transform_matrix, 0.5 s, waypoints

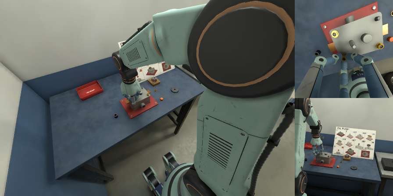R 408 28 97, 5 -3 -100, -75 -66 -1, 12, tips 0 -13 147, 12 7 146, -12 7 147. Camera 47 168 554, 55 -36 -76, -55 -84 0
matrix: 0.656 -0.754 0.047 0.408 -0.753 -0.657 -0.031 0.028 0.054 -0.014 -0.998 0.097; gripper: 0.012; thumb: 0.000 -0.013 0.147; index: 0.012 0.007 0.146; middle: -0.012 0.007 0.147

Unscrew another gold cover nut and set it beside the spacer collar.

matrix: 0.972 0.228 0.050 0.408 0.230 -0.973 -0.031 0.028 0.042 0.042 -0.998 0.097; gripper: 0.000; thumb: 0.000 -0.003 0.142; index: 0.001 0.000 0.140; middle: 0.000 0.001 0.140
